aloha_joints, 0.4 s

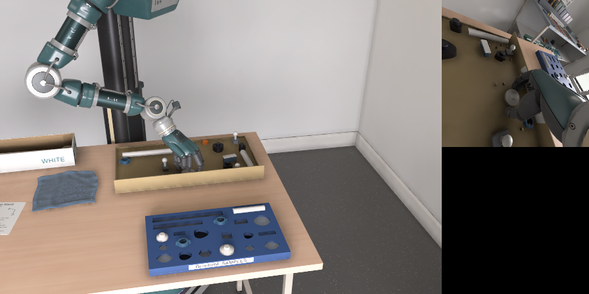R joints -24 38 -37 113 -22 -47 61, 272 -133 764, 0 1 -100, 100 7 0, 49, tips 15 15 124, 24 79 125, 6 80 126, -10 40 66, -22 39 60. Torso joints 841. Base. Camera 1059 -1209 1600, -46 74 -49, 85 52 0
[-0.423, 0.663, -0.653, 1.973, -0.377, -0.813, 1.062, 0.52, 0.015, 0.015, 0.124, 0.024, 0.079, 0.125, 0.006, 0.080, 0.126, -0.010, 0.040, 0.066, -0.022, 0.039, 0.060, 0.841, 0.000, 0.000, 0.000]

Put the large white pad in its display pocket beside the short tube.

[-0.422, 0.658, -0.652, 1.957, -0.382, -0.800, 1.066, 0.50, 0.015, 0.017, 0.124, 0.024, 0.076, 0.125, 0.006, 0.077, 0.126, -0.010, 0.040, 0.066, -0.022, 0.039, 0.060, 0.841, 0.000, 0.000, 0.000]
